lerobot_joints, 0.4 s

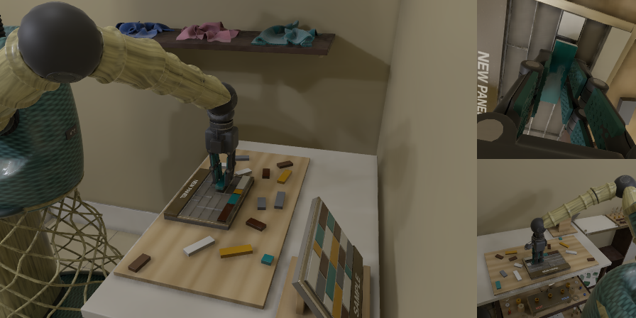R joints 121 27 54 112 -70 -62 -8, 657 -31 63, -1 0 -100, 98 -18 -1, 22. Torso joints 587. Base. Camera 835 -987 617, -12 88 -46, 99 13 -2
{"j1.pos": 120.6, "j2.pos": 26.6, "j3.pos": 54.0, "j4.pos": 112.3, "j5.pos": -69.8, "j6.pos": -62.1, "j7.pos": -8.0, "grip.pos": 20, "t1.pos": 586.8, "forward.pos": 0.0, "left.pos": 0.0, "turn_left.pos": 0.0}

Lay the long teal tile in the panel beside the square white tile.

{"j1.pos": 120.0, "j2.pos": 26.3, "j3.pos": 53.4, "j4.pos": 112.3, "j5.pos": -70.5, "j6.pos": -61.2, "j7.pos": -8.2, "grip.pos": 16, "t1.pos": 586.8, "forward.pos": 0.1, "left.pos": 0.0, "turn_left.pos": 0.0}
